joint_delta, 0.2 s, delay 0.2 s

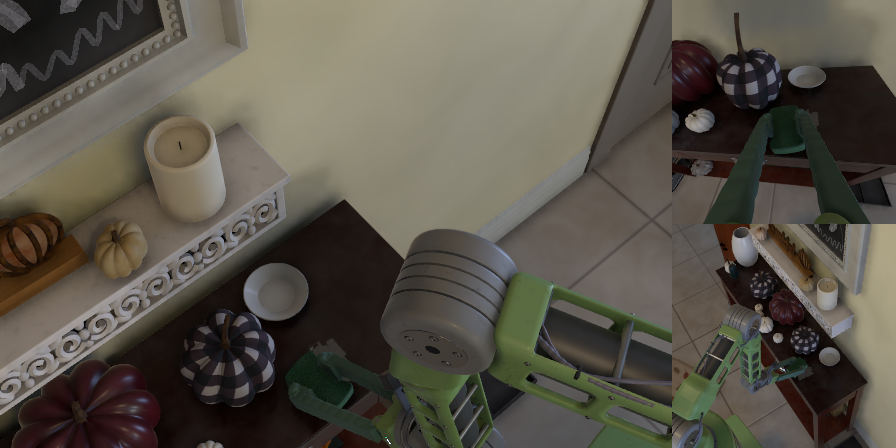R joints -21 75 120 16 -68 5, 655 135 783, 81 3 -59, 3 -100 0, 43. Torso joints 99. Camera 274 494 2125, 35 -38 -86, -74 -67 -1

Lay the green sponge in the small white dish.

R563501482447512480498
